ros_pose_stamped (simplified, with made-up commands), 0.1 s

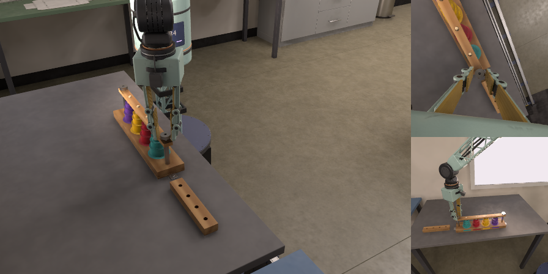R 948 -382 947, 0 0 -100, 55 84 0, 39. Base. Camera 1868 -725 1574, -74 38 -56, 47 89 -1
pose: {position: {x: 0.9477, y: -0.3824, z: 0.9468}, orientation: {x: -0.287, y: -0.958, z: -0.001, w: 0.000}}
gripper: {position: 0.0393}
base: {forward: 0.0000, left: 0.0000, turn_left: 0.000}

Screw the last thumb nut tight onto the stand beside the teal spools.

pose: {position: {x: 0.9476, y: -0.3825, z: 0.9467}, orientation: {x: -0.287, y: -0.958, z: -0.001, w: 0.000}}
